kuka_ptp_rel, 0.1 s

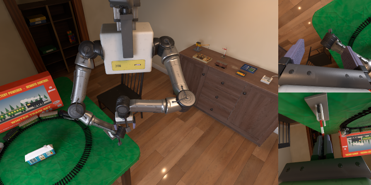R joints 34 22 -99 81 68 -101 36, 196 -165 90, -62 -47 -63, 61 -80 0, 3. L joints 66 12 -90 108 -114 93 -85, 378 -45 363, 0 0 -100, 0 -100 0, 94. Torso joints 658. Base. Camera 991 -19 1151, -75 7 -66, 10 100 0

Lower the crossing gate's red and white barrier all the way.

R: PTP_REL {A1 -0.12, A2 1.06, A3 -0.01, A4 1.87, A5 -1.32, A6 1.47, A7 0.54}
R: GRIP(0.0)
